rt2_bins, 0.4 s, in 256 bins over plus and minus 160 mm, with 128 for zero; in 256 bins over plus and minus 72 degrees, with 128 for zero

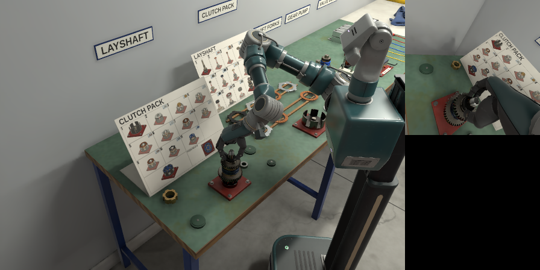R 434 58 143, 0 0 -100, 100 -7 0, 28, tips 16 26 124, 24 69 125, 6 68 125, -10 42 57, -22 41 52. Base. Camera 437 936 930, 8 -78 -62, -100 -10 -1

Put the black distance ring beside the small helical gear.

0 128 128 128 128 128 128 168 127 121 129 128 133 129 128 132 128 128 128 128 128 128 128 128 128 128
